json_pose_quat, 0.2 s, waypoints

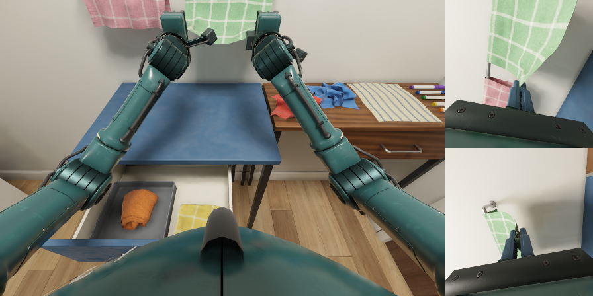R 694 -103 435, 100 0 1, 1 1 -100, 8. L 695 107 436, 100 -1 2, 2 -1 -100, 2. Base. Head 0 48. Camera 108 0 591, 67 0 -74, 0 -100 0
{"right": {"position": [0.694, -0.103, 0.435], "rotation": [0.505, -0.495, 0.501, -0.499], "gripper": 0.008}, "left": {"position": [0.695, 0.107, 0.436], "rotation": [0.499, -0.496, 0.495, -0.510], "gripper": 0.002}, "base": [0.000, 0.000, 0.000], "head": [-0.002, 0.838]}

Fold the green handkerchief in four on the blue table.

{"right": {"position": [0.693, -0.103, 0.436], "rotation": [0.503, -0.496, 0.503, -0.497], "gripper": 0.005}, "left": {"position": [0.694, 0.107, 0.435], "rotation": [0.497, -0.499, 0.497, -0.507], "gripper": 0.000}, "head": [-0.002, 0.837]}
